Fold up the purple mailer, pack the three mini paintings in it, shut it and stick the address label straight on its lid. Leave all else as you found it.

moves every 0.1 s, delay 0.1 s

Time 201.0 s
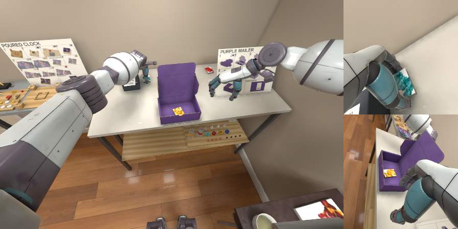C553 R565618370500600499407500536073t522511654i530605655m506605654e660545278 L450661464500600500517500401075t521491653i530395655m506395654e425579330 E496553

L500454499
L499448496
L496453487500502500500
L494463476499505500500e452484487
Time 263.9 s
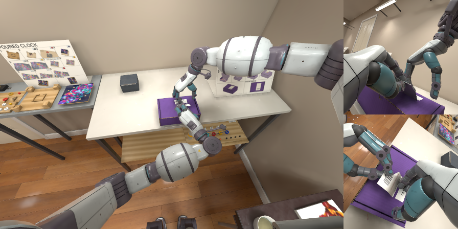C553 R522639386526596503404526490056t522519653i530595655m506596655e617548326 L517637366486533593578562489000t520449650i530431654m505434651e442650267 E496553

Ri500511501 Lt500514503i500494501m500490503
Ri500511500 Lt501516503i500496501m500490503
L501500502t501519503i500496501m501488503
Ri500512500 Lt501520503m501486504
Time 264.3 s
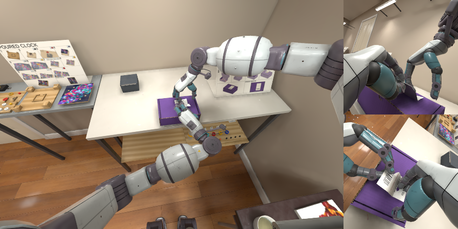C553 R522639387526596503404526490056t522519653i530595655m506597655e617549326 L517637365486533593578562489005t520453651i530425654m505429652e442651266 E496553

L500500501500501501500t501504501i500497500m501498501
L500500497498504504500t501497500i500497500m500502500
L500500493496508508500i500496500m500502499
Ri500510500 L499499491495511509500t500498499i500496500m500499499
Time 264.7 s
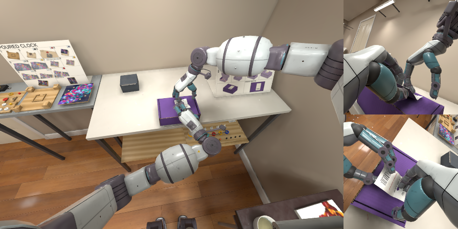C553 R522639386526596503404526490057t522519653i530597655m506597655e617548326 L517636365487534593576564487027t521468654i530422654m506419655e440651266 E496553

L499500491495511509500t500499499i500498500m500499499
Ri500509500m500503501 L500500491496511509500t500503500i500496500m500496500
L500500492496511509500t500502500i500498500m500498500
L498499493495511509500t500505500i500495500m500495500
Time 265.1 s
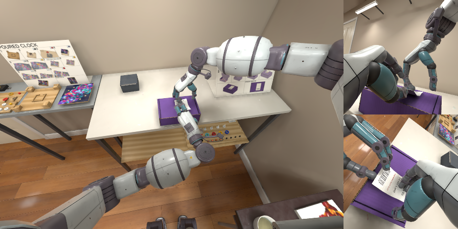C553 R522639386526596503404526490057t522519653i530597654m506596655e617549326 L518636360497539592563572471027t522466653i530418654m506418654e429650264 E496553

Ri500508501 L495497492495511510500t500502500i500498500m500499500e466491503
L485493491496511510500t500504500i500496500m500496500e456487503
L474488490496511509500t500501500i500498500m500499500e448483499
L468486490495511509500t500505500i500495500m500495500e443480497
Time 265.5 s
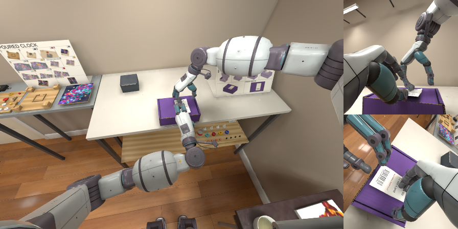C553 R522639386526596503404526490057t522519653i530597654m506597655e617548326 L515635356505546589546578458035t521470653i530414654m506414654e414646265 E496553

Ri500507501 L467485492495511509500t500502500i500499500m500499500e443476498
L467486495495511509500t500505500i500496500m500496500e443472498
Rm500503501 L467485498496511509500t500502500i500499500m500499500e444467499
L466484500496511509500t500505500i500495500m500495500e444462499
